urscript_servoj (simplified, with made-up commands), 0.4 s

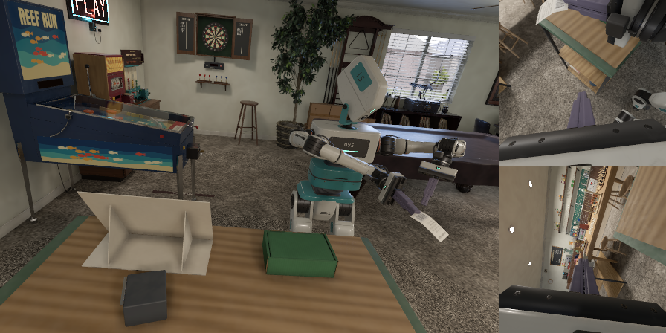R joints 102 0 -109 94 15 -80 15, 628 97 1081, 98 14 -12, -10 -9 -99, 0. L joints 117 74 -98 120 -78 74 7, 449 254 1030, 36 -30 -88, -65 -76 0, 0. Torso joints 324. Base. Camera 1471 -521 1548, -92 3 -38, -1 100 9
right: servoj([1.7800, 0.0072, -1.9006, 1.6479, 0.2577, -1.3981, 0.2532])
right: rq_move(255)
left: servoj([2.0458, 1.2925, -1.7181, 2.1007, -1.3621, 1.2900, 0.1232])
left: rq_move(255)
set_torso([0.324])
set_base([0.000, 0.000, 0.0000])

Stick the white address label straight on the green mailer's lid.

right: servoj([1.7800, 0.0049, -1.9001, 1.6464, 0.2590, -1.4013, 0.2527])
left: servoj([2.0462, 1.2954, -1.7178, 2.1039, -1.3640, 1.2885, 0.1239])
set_base([0.000, 0.000, -0.2218])
